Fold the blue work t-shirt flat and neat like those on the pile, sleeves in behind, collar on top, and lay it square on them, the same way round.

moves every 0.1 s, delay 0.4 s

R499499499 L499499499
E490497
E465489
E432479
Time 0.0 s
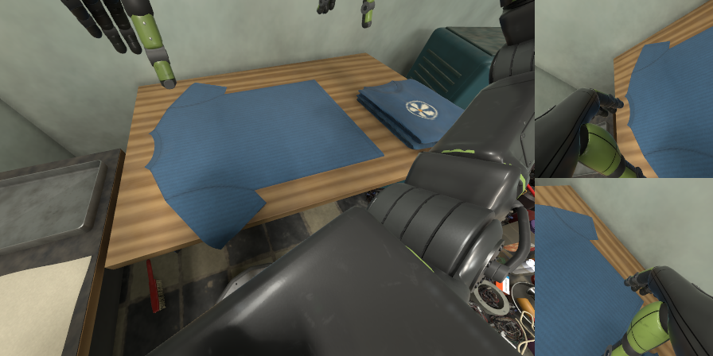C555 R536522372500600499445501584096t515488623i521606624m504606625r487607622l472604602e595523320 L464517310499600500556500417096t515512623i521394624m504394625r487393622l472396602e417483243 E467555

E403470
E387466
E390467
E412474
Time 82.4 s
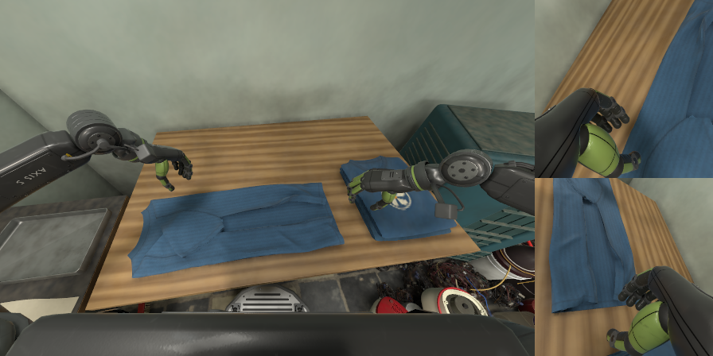C552 R568609317500600500412500547042t515518624i521575626m504575625r488576621l472577609e632546247 L433599331500598481453483413042t515482624i521425626m504424625r487425621l472423609e370556264 E500552

L529495495492496485500e504500509
L533493495490495482500
L536489495488494480500
L540486494486493477500e506506510
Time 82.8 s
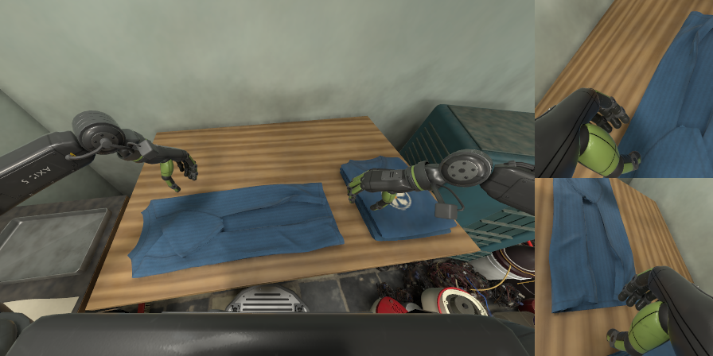C552 R568609317500600500412500547042t515518624i521575626m504575625r488576621l472577609e632546247 L439598330510597477454484413042t515482624i521425626m504424625r487425621l472423609e370557265 E500552

L542482495484492475500e506503511
L541477497481490474500e507506511
L540474500477489474500e509507514
L539470503474488472500e510508514
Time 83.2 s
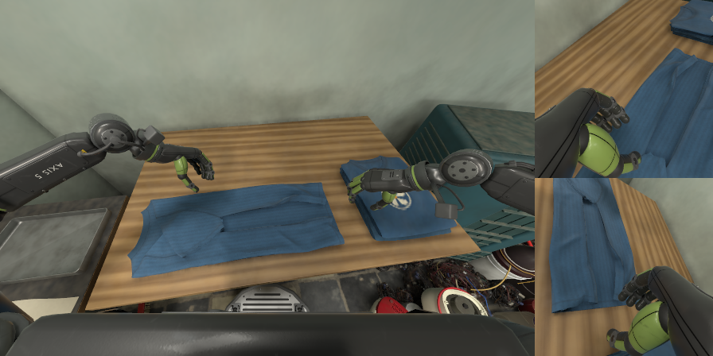C552 R568609317500600500412500547042t515518624i521575626m504575625r488576621l472577609e632546247 L454595328535587465455482412042t515482624i521425626m504424625r487425621l472423609e372559269 E500552

L538467508471487472500e511509515
L534466513468486472500e512506516
L529466518465486472500e512507515
L524468525462485472500e514510515
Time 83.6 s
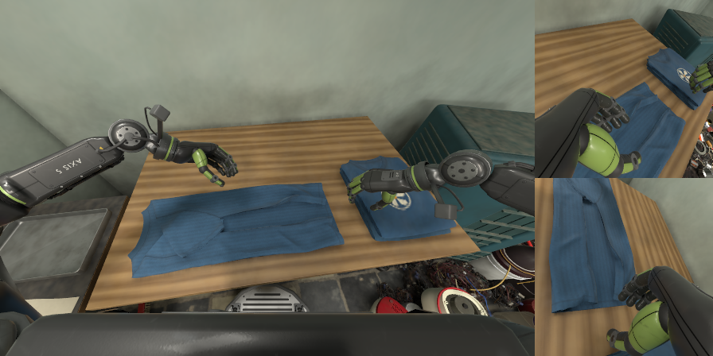C552 R568609317500600500412500547042t515518624i521575626m504575625r488576621l472577609e632546247 L473585326569554452459474413042t515482624i521425626m504424625r487425621l472423609e375561274 E500552

L520474531459485473500e515509516
L517480536456485474500e516508516
L513489540454485476500e517508516
L511499542452485477500e518509515
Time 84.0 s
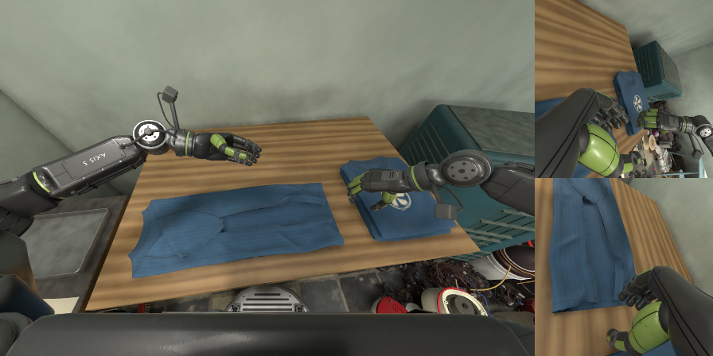C552 R568609317500600500412500547042t515518624i521575626m504575625r488576621l472577609e632546247 L489568332590497456460451423042t515482624i521425626m504424625r487425621l472423609e380564281 E500552

L510508542451485478500e518507515
L510514540450486479500e520505516
L512517534451488480500
L517515525453490481500
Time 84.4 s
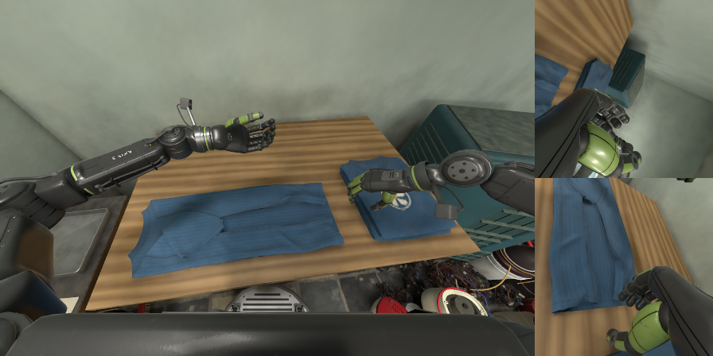C552 R568609317500600500412500547042t515518624i521575626m504575625r488576621l472577609e632546247 L496558350583445496450427453042t515482624i521425626m504424625r487425621l472423609e387568288 E500552

L522511516454492483500
L526508508455494484500e523491519
L530507499456495486500e524494517
L533509489457497488500e525493516
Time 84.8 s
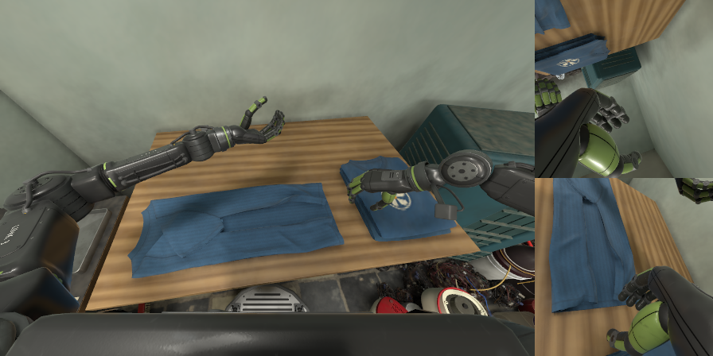C552 R568609317500600500412500547042t515518624i521575626m504575625r488576621l472577609e632546247 L500563370559441556430428497042t515482624i521425626m504424625r487425621l472423609e396571295 E500552

L532511482458498491500e524490515
L530516477456498493500e524489514
L526522474453496496500e524489513
L518528473452493498500e522489511
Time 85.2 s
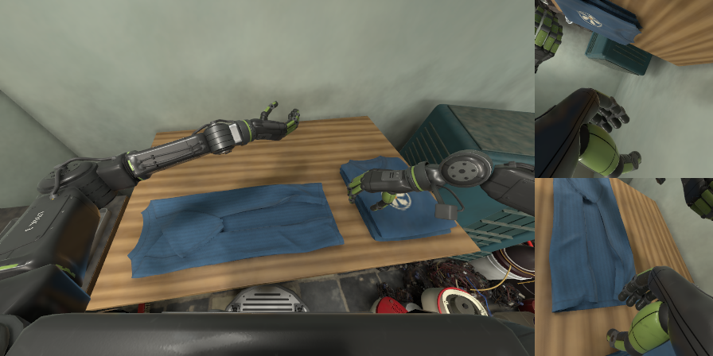C552 R568609317500600500412500547042t515518624i521575626m504575625r488576621l472577609e632546247 L511570376541479589415457530042t515482624i521425626m504424625r487425621l472423609e406569302 E500552

L509532476454489501500e519489509
L502530480459486503500e516490507
L497527484463485504500e514491506
L494523486467485505500e513493505
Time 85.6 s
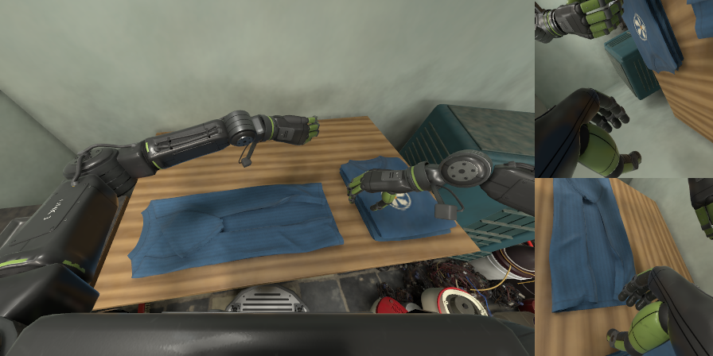C552 R568609317500600500412500547042t515518624i521575626m504575625r488576621l472577609e631546247 L524579367538535586410492543042t515482624i521425626m504424625r487425621l472423609e416565308 E500552

L493519487471485505500e511494504
L494515488475485505500e510495503
L493513490479486505500e509494503
L494510491482487504500
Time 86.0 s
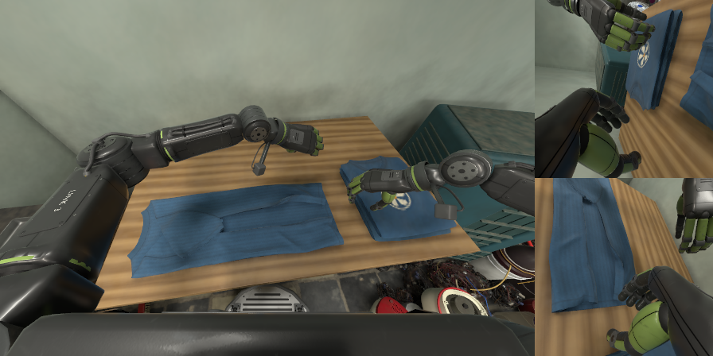C552 R568609317500600500412500547042t515518624i521575626m504575625r488576621l472577609e631546247 L526595357522581554403512523042t515482624i521425626m504424625r487425621l472423609e422561312 E500552

L495507492485489504500
L496505493488492504500
L497503495491494503500
L497502496494495502500e503496501
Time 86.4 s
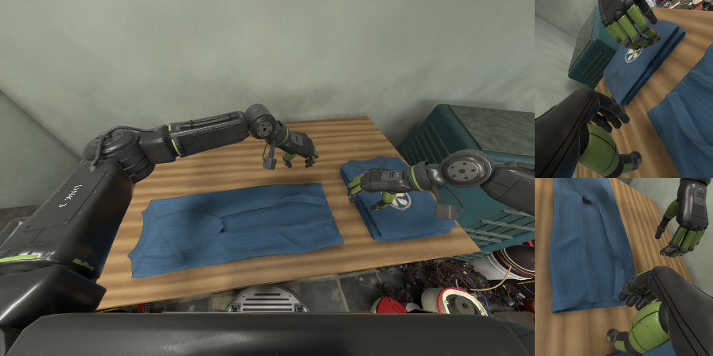C552 R568609317500600500412500547042t515518624i521575626m504575625r488576621l472577609e631546247 L523603351508597521400508497042t515482624i521425626m504424625r487425621l472423609e426558313 E500552

L498500497497497501500
hold
hold
L499499499
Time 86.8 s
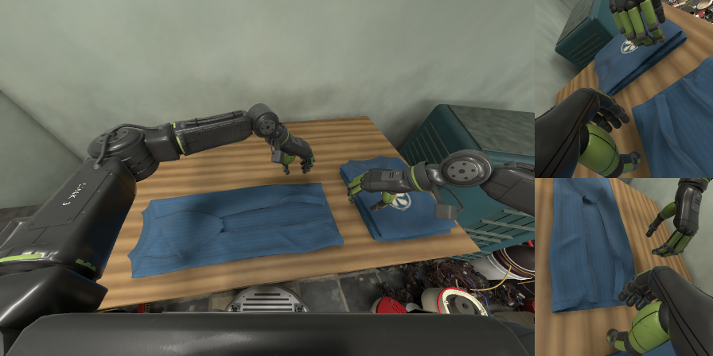C552 R568609317500600500412500547042t515518624i521575626m504575625r488576621l472577609e631546247 L522606348501600503402501482042t515482624i521425626m504424625r487425621l472423609e428558313 E500552

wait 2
R497499497500498500500 L502501499
R494500495500495500500 L507503500
R491501494500493500500 L511505500500501500500
R490503493500492500500 L514506500
R489505492500490500500 L515508501500502500500
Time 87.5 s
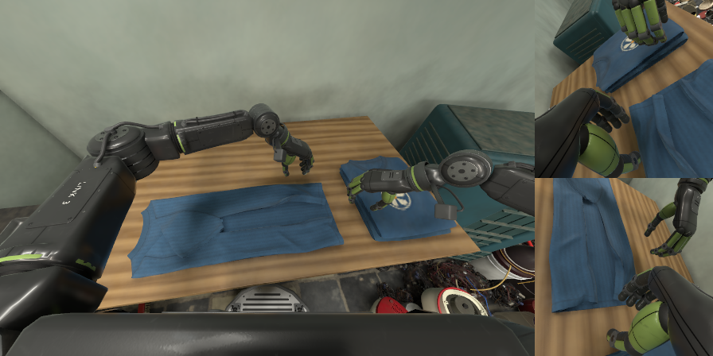C552 R568609316500600500412500547042t515518624i521575626m504575625r488576621l472577609e631546247 L521606347500600500402500480042t515482624i521425626m504424625r487425621l472423609e428557314 E500552

R487508492500488500500 L517511501
R486511492500487500500 L517513501500502499500
R486513493500487500500 L517515501500502499500
R486515493500486500500 L516517500500502500500
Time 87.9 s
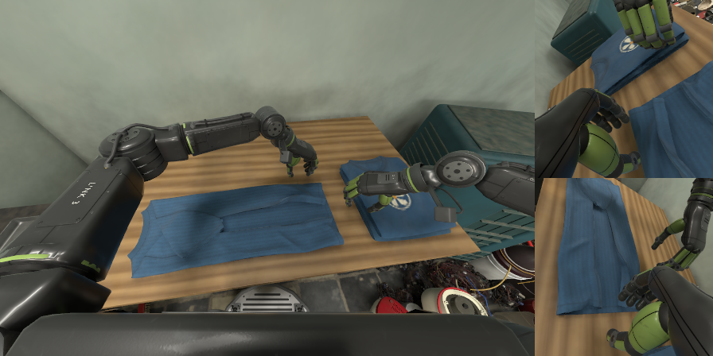C552 R565610314500600500408500539042t515518624i521575626m504575625r488576621l472577609e631546249 L526609348500600500402500481042t515482624i521425626m504424625r487425621l472423609e433558314 E500552

R487518493500486500500e493498522 L516519500501503500500
R488519493500486500500e493499523 L514519500
R488518495501487500500e493501521 L512519500500502499500
R488519494501488500500e492503521 L509519500
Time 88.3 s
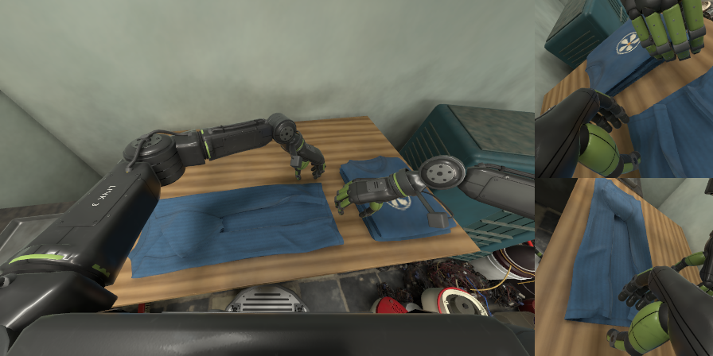C552 R559615311500600500402500521042t515518624i521575626m504575625r488576621l472577609e630545255 L534615349500600499401500484042t515482624i521425626m504424625r487425621l472423609e442562314 E500552

R490520495500491500500 L508519500501501500500
R491519497500494500500 L506518500
R493519498500496500500 L505517499
R494517499501497500500 L503514499
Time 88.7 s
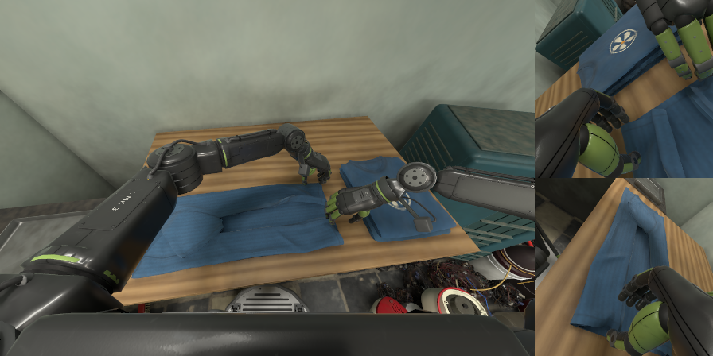C552 R554623309500600500400500500042t515518624i521575626m504575625r488576621l472577609e627545264 L540624350500600499401500487042t515482624i521425626m504424625r487425621l472423609e450567312 E500552

R495514499 L502511499
R497508499500499500500 L500506499
R498502499
hold
